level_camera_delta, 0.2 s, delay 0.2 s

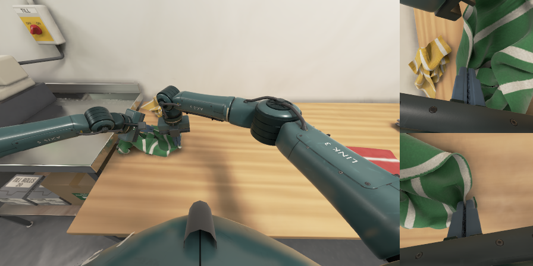R -94 425 398, 1 100 3, 99 -1 14, 3. L -213 392 445, 36 70 62, -32 71 -63, 2. Base. Head 0 43. Camera 1279, 0 68 73, 100 0 0

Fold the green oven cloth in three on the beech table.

R540439491510482493499 L500443488499498496498 B500500500
